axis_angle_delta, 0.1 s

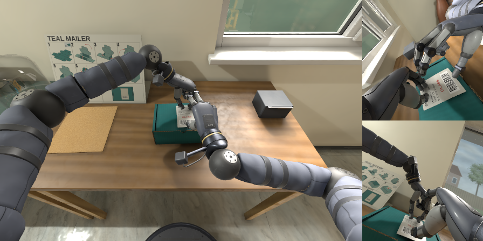R 495 -25 924, 75 33 -57, 60 0 80, 78, tips 15 0 124, 24 93 125, 7 93 125, -10 40 66, -21 39 60. L 566 -19 880, -9 -5 -99, -14 99 -4, 13, tips 15 -33 124, 24 -61 125, 6 -61 125, -10 -40 66, -21 -40 59. Base. Head 0 49. Camera 126 0 1294, 66 0 -75, 0 -100 0

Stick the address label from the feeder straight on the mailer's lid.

right position: 0.3 -0.1 0.2; rotation: 0.00 1.00 0.00 1.0; gripper: 7.8; thumb: 0.0 0.0 0.0; index: 0.0 0.0 0.0; middle: 0.0 0.0 0.0; ring: 0.0 0.0 0.0; little: 0.0 0.0 0.0
left position: 0.0 0.1 -1.1; rotation: 0.54 0.84 -0.02 0.6; gripper: 1.5; thumb: 0.0 0.1 0.1; index: 0.1 -0.1 0.0; middle: 0.0 -0.3 0.2; ring: 0.0 0.0 0.0; little: 0.0 0.0 0.0
base: 0.0 0.0 0.0
